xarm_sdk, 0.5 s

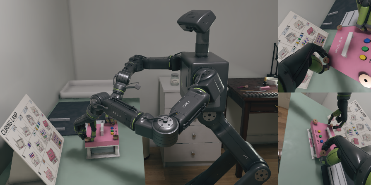R 454 28 108, 1 -1 -100, 57 82 0, 32, tips 15 23 124, 24 70 125, 7 70 125, -10 40 65, -22 39 59. L 563 202 107, 0 1 -100, -82 58 0, 31, tips 16 -24 124, 23 -70 125, 7 -70 125, -10 -40 63, -21 -39 58. Base. Camera 357 1273 661, -2 -95 -31, -100 3 -2
right.set_servo_cartesian([454.2, 27.9, 107.5, -179.9, 0.4, 145.6])
right.set_gripper_position(284)
right.move_thumb(15.1, 22.9, 124.3)
right.move_index(23.9, 69.6, 124.8)
right.move_middle(6.5, 70.4, 125.1)
right.move_ring(-9.8, 40.0, 65.0)
right.move_little(-21.5, 39.1, 59.0)
left.set_servo_cartesian([563.4, 201.8, 106.6, 179.8, 0.2, -125.2])
left.set_gripper_position(273)
left.move_thumb(15.6, -24.0, 124.3)
left.move_index(23.3, -70.0, 124.9)
left.move_middle(6.6, -69.6, 125.0)
left.move_ring(-9.7, -39.7, 62.9)
left.move_little(-21.4, -38.9, 58.0)
base.move(0.0, 0.0, 0.0)

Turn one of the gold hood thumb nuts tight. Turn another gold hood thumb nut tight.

right.set_servo_cartesian([455.3, 27.5, 106.9, -180.0, 0.1, 191.6])
right.set_gripper_position(279)
right.move_thumb(15.2, 24.3, 124.3)
right.move_index(23.9, 69.5, 124.8)
right.move_middle(6.5, 68.9, 125.1)
right.move_ring(-9.8, 40.0, 65.2)
right.move_little(-21.3, 39.3, 58.7)
left.set_servo_cartesian([564.8, 201.3, 106.6, 180.1, 0.4, -78.2])
left.set_gripper_position(272)
left.move_thumb(14.9, -25.3, 124.3)
left.move_index(23.3, -69.8, 124.9)
left.move_middle(6.6, -68.9, 125.0)
left.move_ring(-9.7, -40.6, 65.6)
left.move_little(-21.2, -39.0, 58.8)
